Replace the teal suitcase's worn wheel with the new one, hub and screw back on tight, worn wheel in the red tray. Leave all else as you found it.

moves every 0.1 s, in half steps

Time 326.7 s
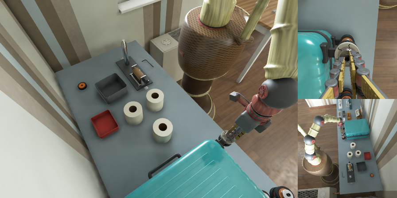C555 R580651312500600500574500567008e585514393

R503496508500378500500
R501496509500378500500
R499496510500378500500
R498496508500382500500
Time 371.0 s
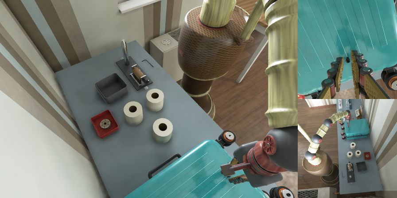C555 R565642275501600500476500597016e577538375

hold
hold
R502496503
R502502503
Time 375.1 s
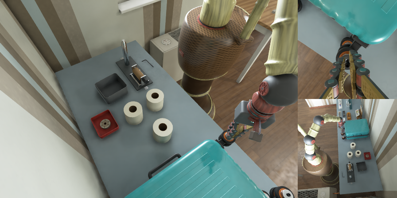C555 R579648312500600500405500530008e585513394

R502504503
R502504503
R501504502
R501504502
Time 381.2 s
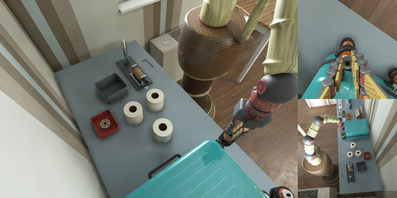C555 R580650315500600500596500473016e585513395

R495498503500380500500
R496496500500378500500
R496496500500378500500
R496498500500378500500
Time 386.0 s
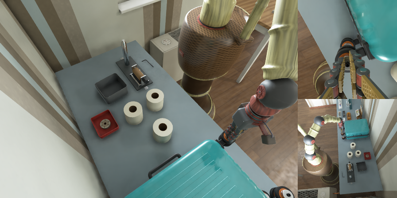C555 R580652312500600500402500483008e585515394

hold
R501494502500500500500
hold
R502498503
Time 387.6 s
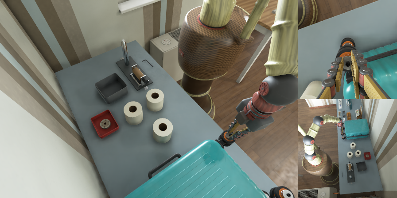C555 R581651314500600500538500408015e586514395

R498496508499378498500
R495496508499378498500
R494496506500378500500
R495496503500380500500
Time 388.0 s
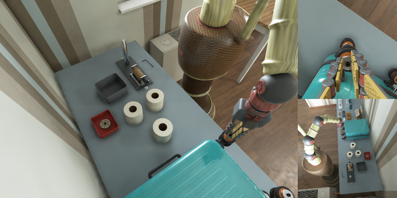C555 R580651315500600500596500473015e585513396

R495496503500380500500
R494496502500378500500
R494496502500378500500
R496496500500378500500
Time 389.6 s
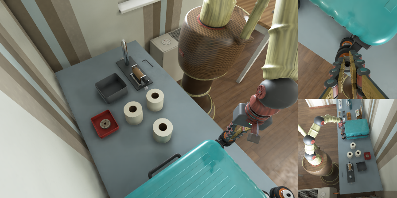C555 R579651312500600500405500530009e585515394

R499496503
hold
hold
R498496504500550500500
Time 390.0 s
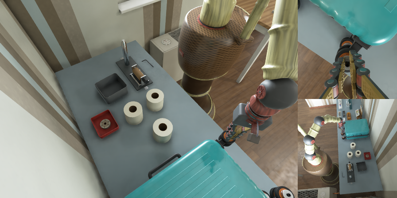C555 R579651312500600500406500533008e585515394

R496496505498598501500
R495496508498618501500
R495496508500620500500
R497496509501620502500
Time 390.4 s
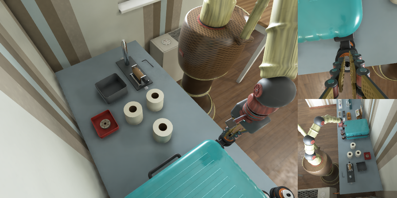C555 R578651313501600500465500593008e584515394

R499496510501620502500
R499496510501620502500
R502496511501620502500
R502496511501620502500
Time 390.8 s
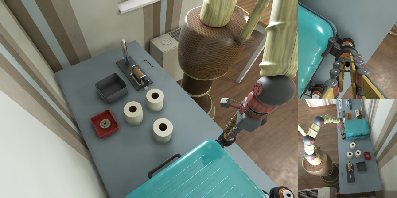C555 R578651314500600500550500587008e584514395

R504496509500620500500
R505496508500620500500
R505496508500620500500
R506496506500620500500
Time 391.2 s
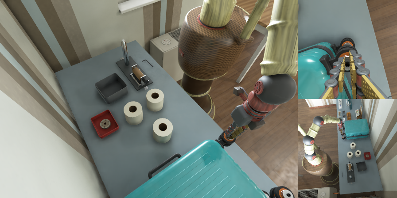C555 R579651315500600499599500516008e585514396

R508496505500620500500
R507494503500620500500
R507494503500620500500
R506494501500620500500
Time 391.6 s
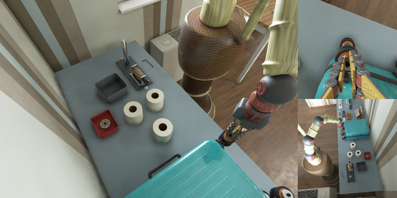C555 R580651314500600499575500434008e586514396

R504494500500622500500
R503494498500622500500
R503494498500620500500
R501494497500620500500
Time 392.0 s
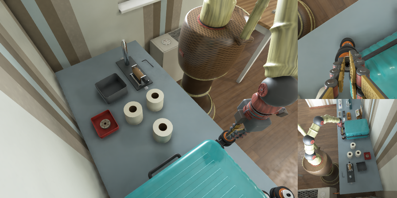C555 R581652313500600500496500400008e586514395

R501494497500620500500
R499494498500620500500
R497494499500620500500
R497494499501620502500
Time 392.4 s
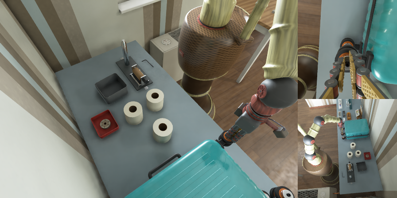C555 R580652312501600500420500440008e585515394

R496494500501612502510
R497494502501576502507
R499494503500538500500
hold
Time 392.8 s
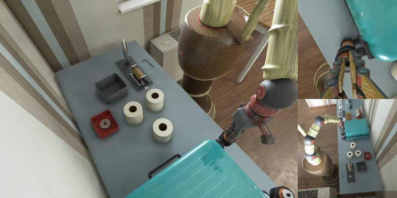C555 R579652312501600500401501484010e585515394

hold
hold
hold
hold
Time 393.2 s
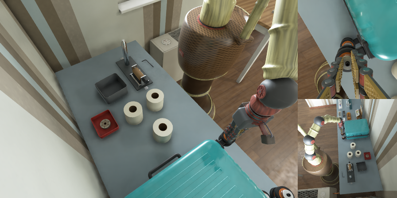C555 R580651312501600500401501484015e585515394

hold
hold
R503494505498452501500
R506492506498402501500
R507492507500380500500
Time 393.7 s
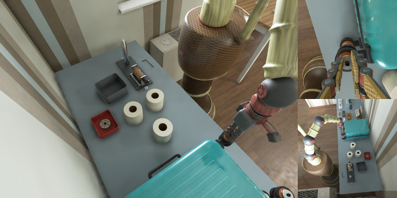C555 R580651312500600500413500451015e585515394

R507494507500378500500
R504496507500378500500
R503496508500378500500
R501498509500378500500
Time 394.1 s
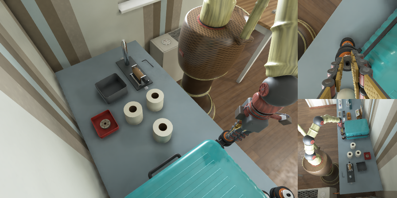C555 R581651313500600500484500401015e586514395

R501498509500380500500
R499496510500380500500
R497496509500378500500
R495496508502378499500
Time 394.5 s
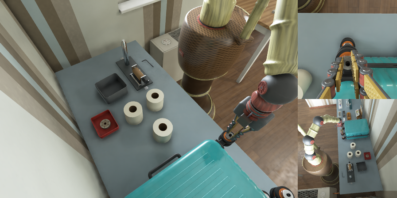C555 R580651314500600500567500426015e586514396

R497496507502378499500
R496496505500380500500
R493496504500380500500
R494496502500378500500
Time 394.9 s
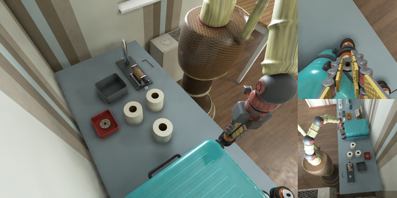C555 R579651315500600500600500505015e585514396

R496496500500378500500
R496496500500378500500
R496496498499378498500
R498498497499380498500
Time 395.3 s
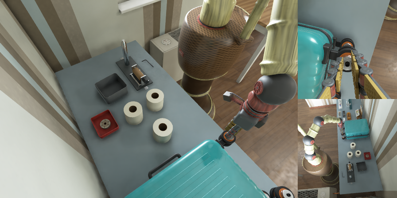C555 R578651314500600500558500582015e584514395

R498500497500380500500
R501500497500378500500
R502498496500378500500
R505498497500378500500
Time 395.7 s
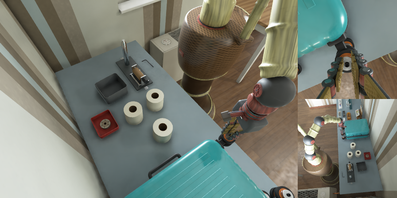C555 R578651313500600500473500596015e584515394

R505496497499378498484
R506496498499380498500
R504496500497388499500
R504496502498428501500
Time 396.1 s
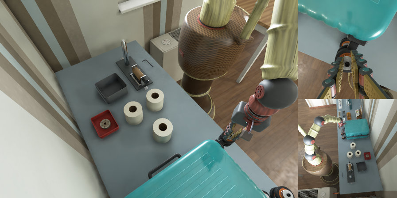C555 R578651312500600500409500541012e585516394

R502496503500472500500
hold
hold
hold
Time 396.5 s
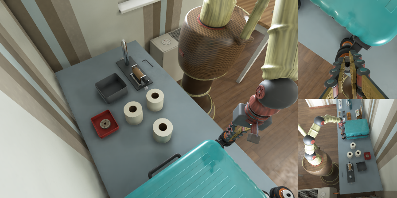C555 R579651312500600500404500529009e585516394

hold
R497494507500550500500
R495494508501600502500
R495494508501620502500
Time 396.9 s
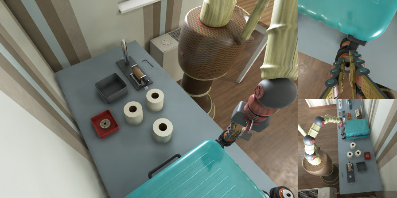C555 R578652312500600500420500560008e584515394

R497494509501622502500
R498494511501622502500
R498494511501622502500
R500494512501622502500
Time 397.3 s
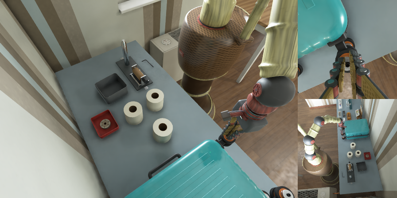C555 R578652313500600500496500600008e584515395

R502494511501622502500
R504494509500622500500
R504494509500622500500
R505494508500622500500
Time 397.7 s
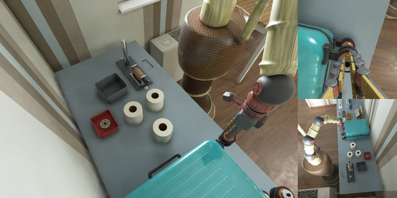C555 R578652314500600499575501566008e585514396

R506494506500620500500
R506494506500620500500
R507494503500622500500
R507494503500622500500
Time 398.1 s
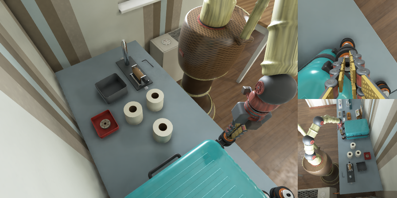C555 R580652315500600500599500483008e585514396

R506494501500622500500
R504494500500622500500
R504494500500622500500
R502494499500620500500
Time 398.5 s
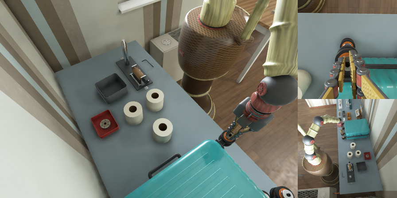C555 R581652314500600500549500413008e586514395

R501494497500620500500
R499494498500622500500
R499494498501622502500
R496494498501622502500
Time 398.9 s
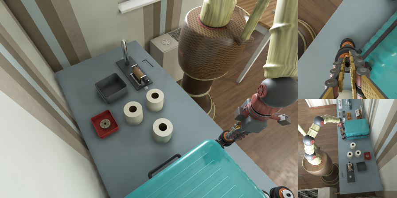C555 R581652313501600500464500407008e586515395

R494494499501622502500
R496494500499620503500
R494494502501614502510
R495494503501578502507
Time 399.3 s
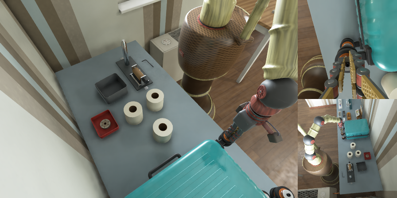C555 R580652312501600500405501467008e585516394

R498494504501538502500
hold
R500494504501504502500
Re500498481
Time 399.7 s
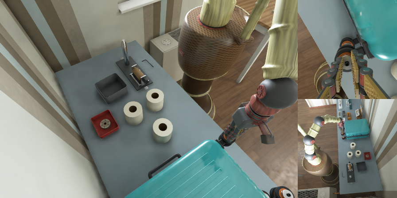C555 R579651312500600500401500484015e585515394

R501498502500500500500
R503498501
hold
hold
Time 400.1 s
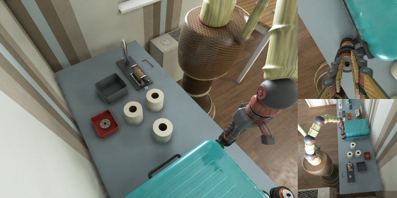C555 R579651312500600500401500484015e585515393

hold
R503494505500454500500
R506492506500406500500
R506492506500386500500
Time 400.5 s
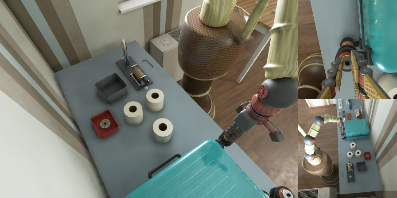C555 R580651312500600500417500444015e585515394

R506494506500386500500
R505496508499386498500
R504496509499386498500
R501496509500384500500
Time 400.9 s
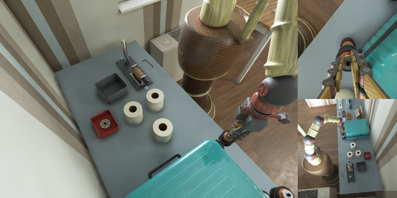C555 R581651313500600500487500401015e586514394

R500496507500384500500
R501496509500386500500
R498496508500386500500
R498498508500386500500
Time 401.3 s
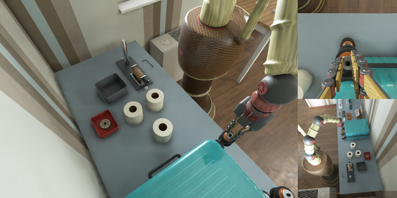C555 R580651314500600500566500425015e586513395

R495500508500386500500
R494500506500386500500
R494500506500384500500
R495498503500384500500
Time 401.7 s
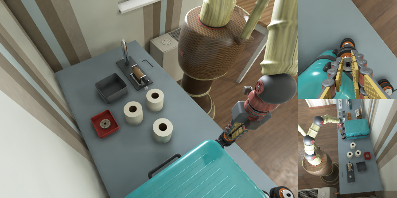C555 R579651315500600500600500500015e585513395

R496496500500386500500
R496498500500386500500
R496498500500394500484
R498496501500432500500
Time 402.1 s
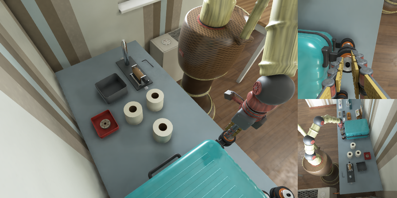C555 R578651315500600500571500570015e584514395

R501496502500474500500
hold
hold
hold
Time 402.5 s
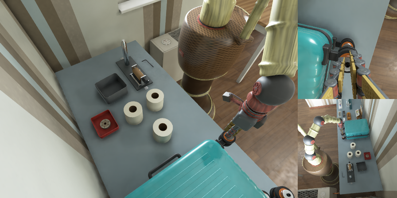C555 R578652314500600500568500574009e584514395

hold
hold
hold
hold
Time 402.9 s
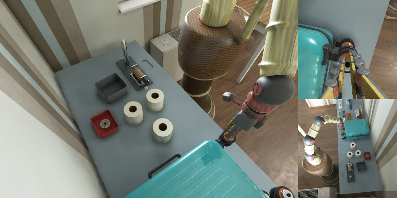C555 R578652314500600500568500574008e584514395

R503496505500546500500
R506496506500592500500
R506496506500612500500
R507496503500612500500
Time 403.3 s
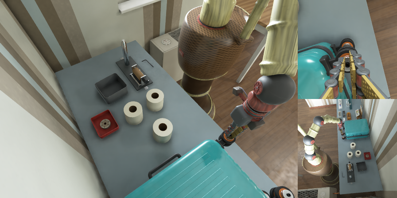C555 R579652315500600500598500519008e585514395

R507496503501612502500
R506496501500614500500
R504496500498614501500
R504496500498614501500
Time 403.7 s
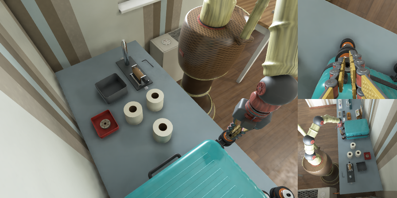C555 R580652315500600500580500440008e585514395

R503496498498612501500
R501496497500612500500
R501496497498614501500
R499496498498614501500
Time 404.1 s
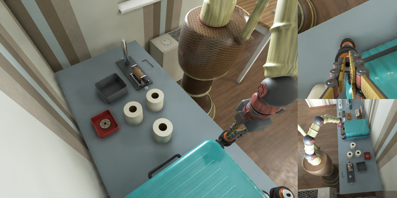C555 R581652313500600500509500400008e586514394

R499496498499614503500
R496496498501614502500
R496496498501614502500
R494496499498614501500
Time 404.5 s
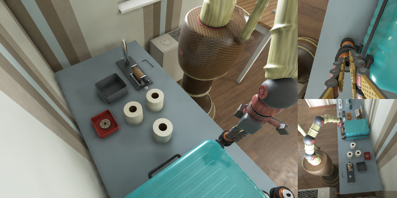C555 R580651312500600500433500426008e585515394

R496498500498614501500
R496498500498608501500
R497498499501574502500
R499498498501536502510
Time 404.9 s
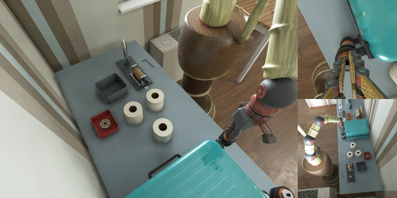C555 R579651312500600501402500481007e585515393

R499498498498512501508
R500498500
hold
hold
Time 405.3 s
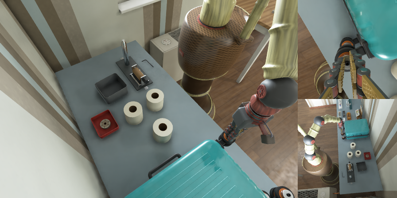C555 R579651312500600500401500484013e585515393

hold
R502496503500500500500
hold
hold
R500482504500500500524
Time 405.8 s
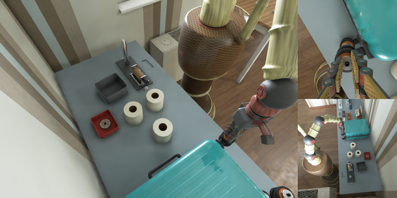C555 R579651312500600500401500484016e585515393

R500466504498500501540
R502446506493500497540
R504438509488500493540
R503434515479498490540
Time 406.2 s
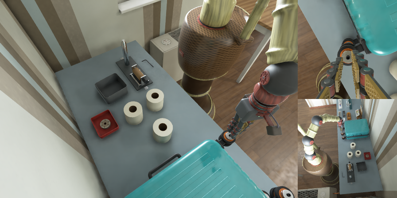C555 R580641313503600494401502484020e585509399

R502438522472498487540
R505438526469498485540
R505440526468496483540
R505442526469494485540
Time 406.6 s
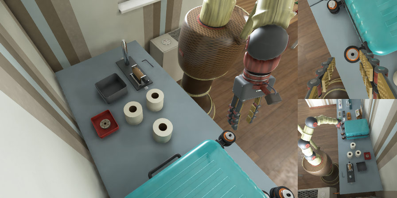C555 R580628318514595471402509480054e583497416

R504442528469494485500
R505442530469494485500e492472565
R503442531469492485500e492476562
R505442530470492486500
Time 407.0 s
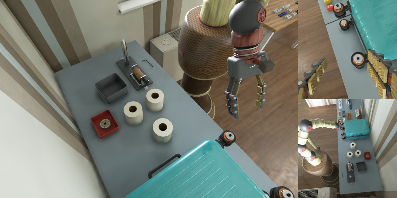C555 R581617324526583451405513473080e581490433

R505446530470490486500
R505454523475492490500
R504468517481494493500
R503482508491496497500
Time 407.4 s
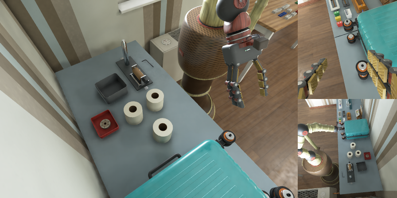C555 R581608328534572439407514465080e582490445

hold
hold
hold
hold
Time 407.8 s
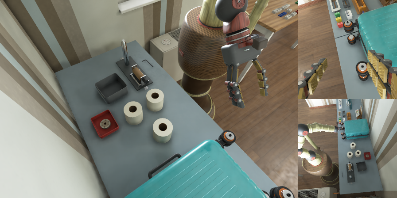C555 R581608328534572439407514465080e582490446

hold
R503496505
R503496505
hold
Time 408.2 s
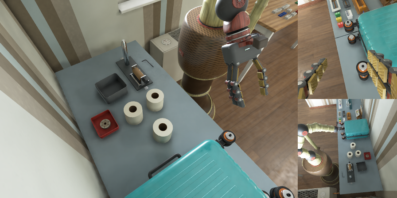C555 R581608328534572439407514465080e582490446

hold
hold
hold
hold
